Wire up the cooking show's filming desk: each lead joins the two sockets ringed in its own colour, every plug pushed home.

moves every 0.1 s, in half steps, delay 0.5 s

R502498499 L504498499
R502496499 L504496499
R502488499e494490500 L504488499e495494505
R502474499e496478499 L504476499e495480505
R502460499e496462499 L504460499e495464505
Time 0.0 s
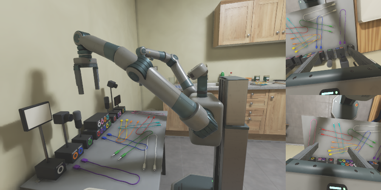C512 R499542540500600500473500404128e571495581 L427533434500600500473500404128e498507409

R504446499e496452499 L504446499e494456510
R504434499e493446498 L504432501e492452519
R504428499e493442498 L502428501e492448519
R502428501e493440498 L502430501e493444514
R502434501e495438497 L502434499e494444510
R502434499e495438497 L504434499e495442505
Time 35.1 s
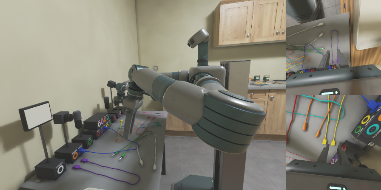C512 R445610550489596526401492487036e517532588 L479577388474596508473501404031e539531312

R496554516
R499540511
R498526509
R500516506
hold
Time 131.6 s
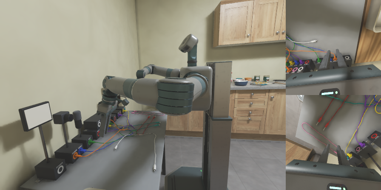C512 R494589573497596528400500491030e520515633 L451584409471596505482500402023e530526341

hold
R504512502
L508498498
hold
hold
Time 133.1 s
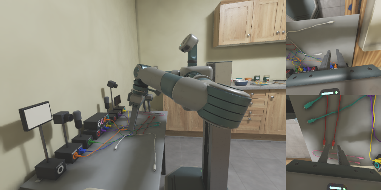C512 R506610563509596526406500534030e513527628 L483576403473596504483500401023e550531334

hold
R506526508500502500500
R507552516500504500500
R509574522
R509578522e510546510
R509568520e510542508
R509554516e508530506
R508540512 L502498500
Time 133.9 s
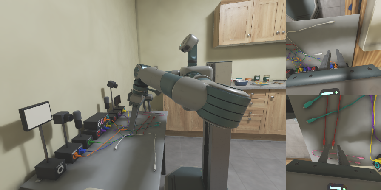C512 R506613564510596526406500535030e514529629 L483576403473596504483500401023e550531334

R506528508
hold
R502508504
R502502502
hold
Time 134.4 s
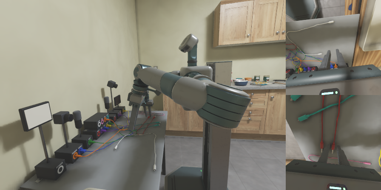C512 R508625568510596526407500536030e515536630 L483576403473596504483500401023e550531334

hold
R502498502500500500470
hold
hold
hold
hold
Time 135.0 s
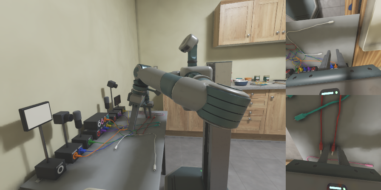C512 R508628568510596525407500536030e516538631 L482576403473596504483500401023e550531334

hold
R502492500
R502464500500498500500
R502426500500494500500
R502382500500482500500
R500350498500470500500e508398502
R489338484502458500500e495386482
R471344461502450500500e479388461
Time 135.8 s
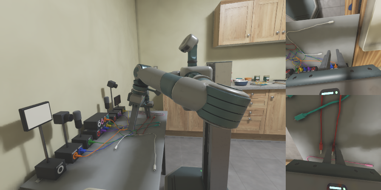C512 R508627568510596526407500536012e516538631 L482576403473596504483500401023e550531334

R445380426502444500500e450414428
R420422397500442500500e429446400
R404464375500440498500e414476379
R397492364500438500500e414494371
R395506362500436500500
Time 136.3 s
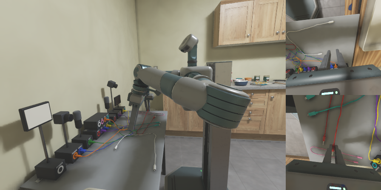C512 R507604567505596527402500520012e516520630 L483576403473596504483500401023e550531334

R393510362498434502500
R393512362498432502500
R391512360498432502500
R391512360498432502500
R391512360498434502500
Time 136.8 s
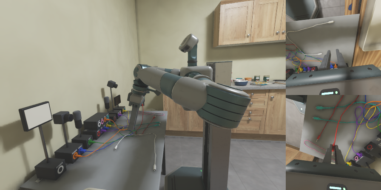C512 R490591546496596528402501481012e501513608 L482576403473596504483500401023e550531334

R391512362498434504500e468518383
R391512362498436504500e474516383
R391512362498436504500
R389518364498438504500
R388536372498440502500
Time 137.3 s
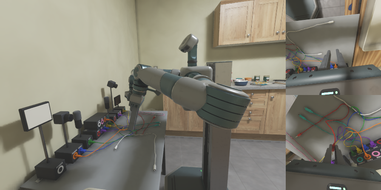C512 R472594522486596524417502444012e492516589 L483576403473596504483500401023e550531334

R390560388498444504500
R403596423498452504500
R417622457498462504500
R434622490
R446600504
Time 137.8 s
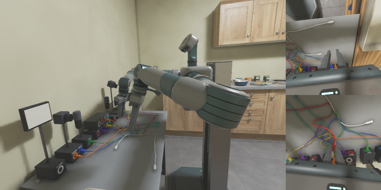C512 R448597492477596514452501412012e487520562 L483576403473596504483500401023e550531334

R464564511
R480532507500498502500
hold
hold
hold
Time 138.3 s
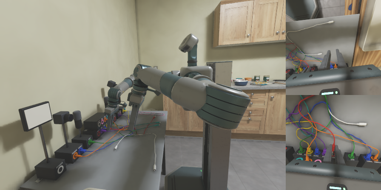C512 R432613479474596507476501403012e486533550 L482576403473596504483500401023e550531334

hold
hold
hold
hold
R496500504
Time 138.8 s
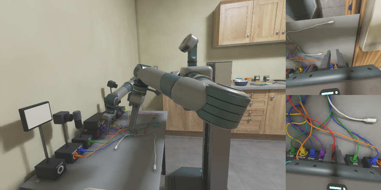C512 R427621480473596506478500402012e486538549 L482576403473596504483500401023e550531334

R490500506498498498500
R482500507
R478498507
R474498507
R470496509
R460496513
R451498514
R443498516
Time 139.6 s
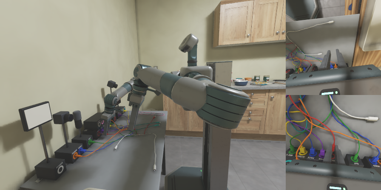C512 R425622481474596505479500402012e486539548 L482576403473596504483500401023e550531334

R439498516
R447498516
R466498513
R478498509
R494498506
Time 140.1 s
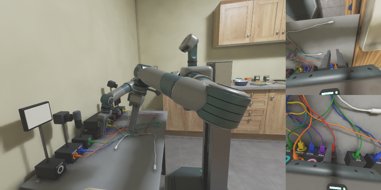C512 R418622482476597505479500402012e487541544 L483576403473596504483500401023e550531334

R502498504
R506498502
hold
hold
hold
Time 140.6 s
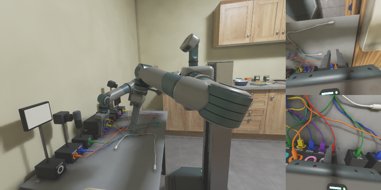C512 R417622482478597505479501402012e488542540 L483576403473596504483500401023e550531334

hold
hold
hold
R506498502500500502518
hold
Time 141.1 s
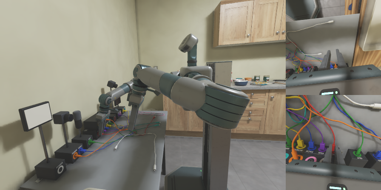C512 R417622482475597505479500402012e487540544 L482576403473596504483500401023e549531334

hold
R502496502
R506478500500502502500
R516446499
R532408501500510502500
R552376508500522500500
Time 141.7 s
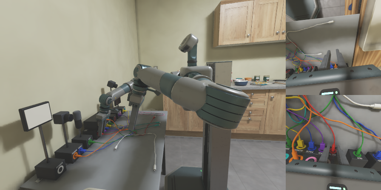C512 R417622482475597505479499402030e487540545 L483576403473596504483500401023e550531334

R577372527500536500500
R602390552500548500500
R623422576500556498500
R633456597502562498500
R638478607502566498500
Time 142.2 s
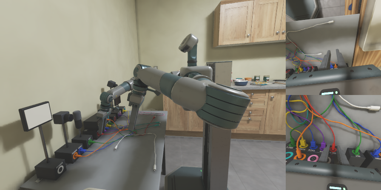C512 R419616482474596505478499402030e486536547 L482576403473596504483500401023e550531334

R640492611500568498500
R640498611500570498500
R640498613500572498500
R640498613502572498500
R640498613502572498500
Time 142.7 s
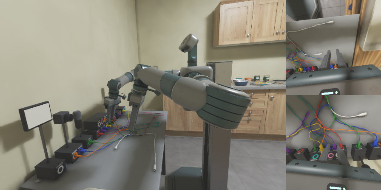C512 R439596493476596514447499415030e487520565 L483576403473596504483500401023e550531334

R640500611502572496500
R640500611500572496500
R642500611500572496500
R642500613500570498500e543498598
R642502613502568498500e549496602
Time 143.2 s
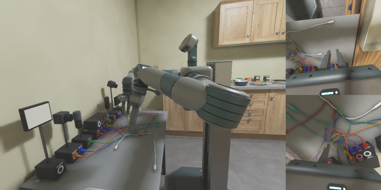C512 R463596512483596522417498444030e490518581 L482576403473596504483500401023e550531334

R642504613502566498500e555498602
R636522611502562496500e558514604
R624546606500558496500
R601570592500548498500
R570580568500534498500
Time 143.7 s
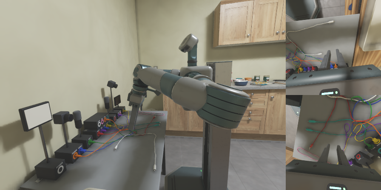C512 R492596536497596527400498492030e498517603 L482576403473596504483500401023e550531334

R541568541500520498500
R521542521
R510520508
hold
hold
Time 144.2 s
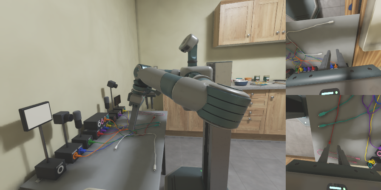C512 R515603556507596526405499530030e509523622 L483576403473596504483500401023e550531334

hold
R502498502
hold
hold
hold
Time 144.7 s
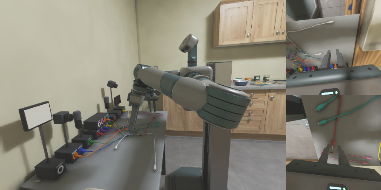C512 R519610559510596526407500536030e510528625 L482576403473596504483500401023e550531334

hold
R504526508
R508552514500502500500
R509574520e508552510 Le496498500
R511578520
R509568518
R509554516
R506540512
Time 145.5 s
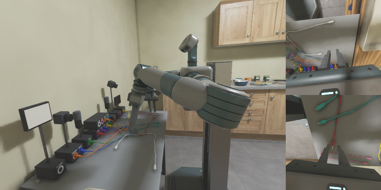C512 R519613560510596526407500536030e511530626 L483576403473596504483500401023e550531334

R506528510
hold
hold
R502502502
hold
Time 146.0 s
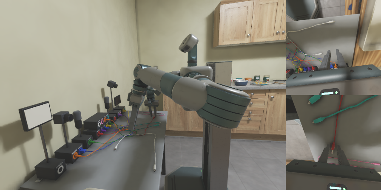C512 R520626563510596526407500537030e513539628 L482576403473596504483500401023e550531334

hold
hold
R502498500500500500470
hold
hold
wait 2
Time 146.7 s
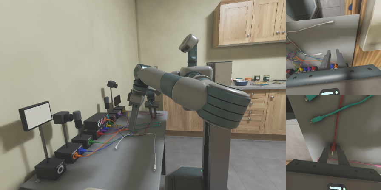C512 R520628564510596526407500537030e514541628 L482576403473596504483500401023e550531334

hold
R500494500
R488470492500498500500
R473440481500494500500
R455404468500476500500
R445378458500456500500e464402451
R438366454500436500500e466388447
R432366454500424500500
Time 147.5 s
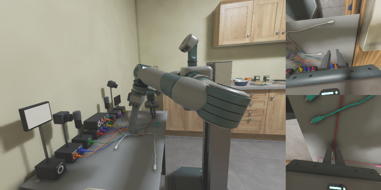C512 R520628564510596526407500537012e513541628 L482576403473596504483500401023e550531334

R415380459500416500500
R397400466500412500500
R379434476500410502500
R364464485500410502500e502482498
R356490493500408502500e504502506
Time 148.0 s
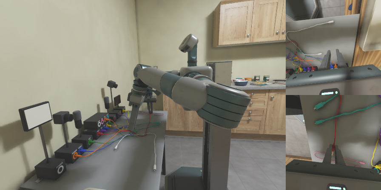C512 R511608557504596527401500514012e507523620 L482576403473596504483500401023e550531334

R352506499500408502500e504514508
R350520501500408502500e504526512
R352532505500410504500e502534510
R358552507500412504500e500546510
R368576509500416504500e496558506
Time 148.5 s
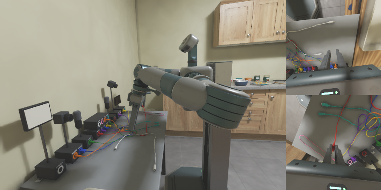C512 R489593551489596525410500457012e507514618 L482576403473596504483500401023e550531334

R390606510500430504500
R414626511500444504500
R436618512500466502500
R450596512
R468560509500492502500
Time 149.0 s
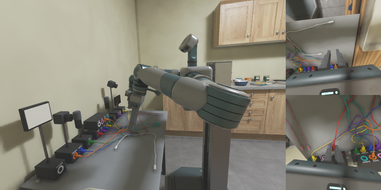C512 R460598550477596514450500413012e507520619 L482576403473596504483500401023e550531334

R484532507
hold
hold
hold
hold
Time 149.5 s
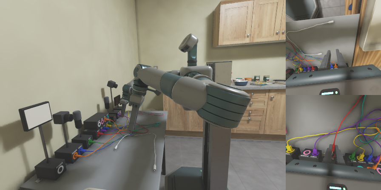C512 R444619552473596506478500403012e505533618 L482576403473596504483500401023e550531334

hold
hold
hold
R496500500
R488500502
R482500503
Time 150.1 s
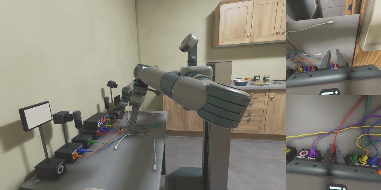C512 R443621553473596506479500402012e505534618 L482576403473596504483500401023e550531334

R478500505
R474498507
R470498509
R460498511
R452498512
R443498514
R439498516
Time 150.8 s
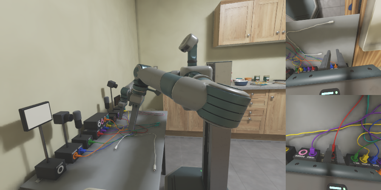C512 R440622553473596506479500402012e504535617 L482576403473596504483500401023e550531334

R441498516
R462498511
R478498507
R494498504
R502498502
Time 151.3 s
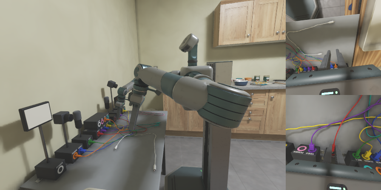C512 R434622555476597506479500402012e502535614 L483576403473596504483500401023e550531334

R506498500
R506498500
hold
hold
hold
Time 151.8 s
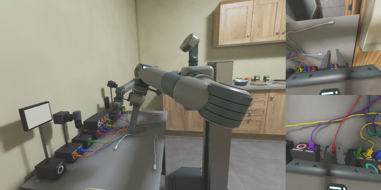C512 R432622555476597506479501402012e502535614 L483576403473596504483500401023e550531334

hold
R504498500498500500516
hold
hold
hold
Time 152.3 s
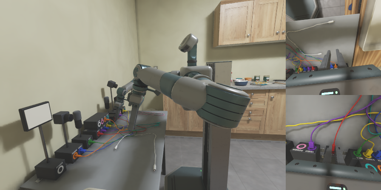C512 R432622555473596506479500402012e503535615 L482576403473596504483500401023e550531334

R504494502
R512468500
R522434499
R536396503500502500500e515436521
R551376516500504500500e527424533
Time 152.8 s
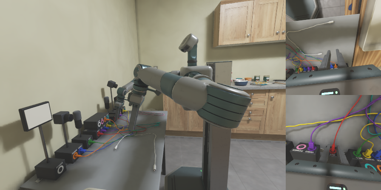C512 R433622555473596505479499402028e503535615 L483576403473596504483500401023e550531334

R571380544500508500500e546424554
R587400575500510500500
R597434603500510498500
R600464624500512498500
R599484633500512498500
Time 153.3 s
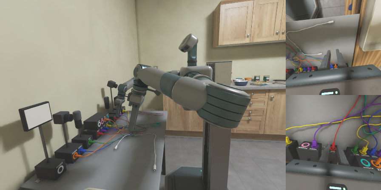C512 R437609555473596506478499402028e505528618 L482576403473596504483500401023e550531334

R599496637500512498500
R599500640500512498500e631506597
R595510637500512498500
R582534629500510498500
R562560614500508500500
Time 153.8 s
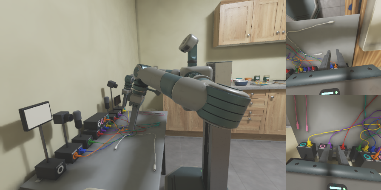C512 R454596573473596508471499404028e522520636 L483576403473596504483500401023e550531334

R535576583500506500500
R514576553
R501554526502502500500
hold
hold
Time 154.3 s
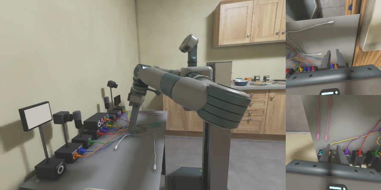C512 R470600599474596509465499406028e547524653 L483576403473596504483500401023e550531334

hold
hold
hold
hold
hold
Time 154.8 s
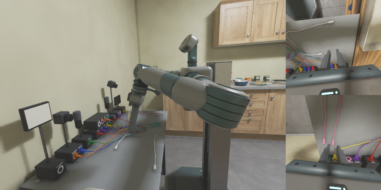C512 R472610606474596510463500407028e551529655 L482576403473596504483500401023e550531334

R500498498
hold
hold
hold
hold
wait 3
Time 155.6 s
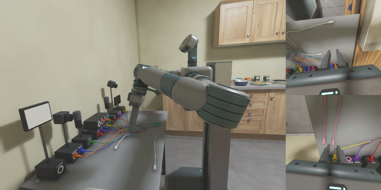C512 R472610605474596510463500407028e551529655 L483576403473596504483500401023e550531334

R496526504
R490552508500500498500e482516493
R486574512
R484576511
R486568510
R488554508
R492540504
R494526504
R498516502
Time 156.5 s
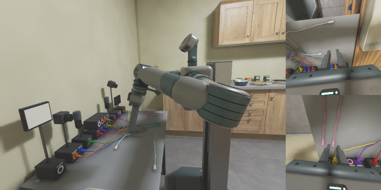C512 R469619607475596510463500407028e548532654 L482576403473596504483500401023e550531334

hold
hold
hold
hold
R502498500500500502472
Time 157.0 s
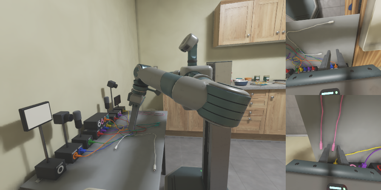C512 R467628608475596510463500407028e546536653 L483576403473596504483500401023e550531334

hold
hold
hold
hold
hold
R502478500
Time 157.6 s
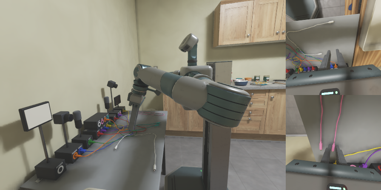C512 R467628608475596510463500407010e546536653 L482576403473596504483500401023e550531334

R502442500
R500398500500498500500
R500358500e516436507
R497336484500496498500e502426498
R491332460500494498500e484422487
R481358419500494498500e449430468
R470400381500494498500e410446445
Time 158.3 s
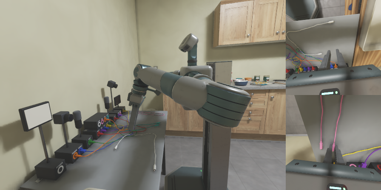C512 R467624608474596510463500407010e547534654 L482576403473596504483500401023e550531334

R461444349500494498500e383456424
R454474330500494500500
R452492322498494500500
R452498320498492500500
R454502320498492500500e374490376
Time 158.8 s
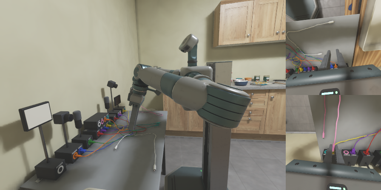C512 R465595601474596509466500406010e543520651 L483576403473596504483500401023e550531334

R452502320498492502500
R452502320500492502500
R452502320
R454502320498494500500
R454502320498494500500
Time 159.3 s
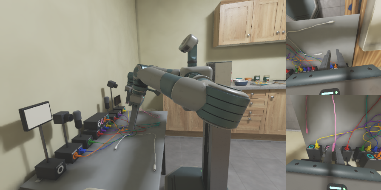C512 R456590568475596508470500405010e517516631 L482576403473596504483500401023e550531334

R452504320498492502500e430504335
R452506322e440506330
R444522338498494502500e451522340
R435548364498494502500
R429568408
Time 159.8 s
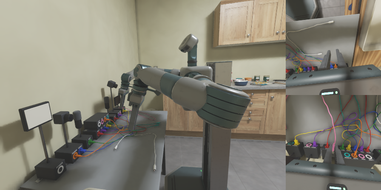C512 R446591533475597508474501403010e497515602 L482576403473596504483500401023e550531334

R430574454
R442558488
R464534505
hold
hold
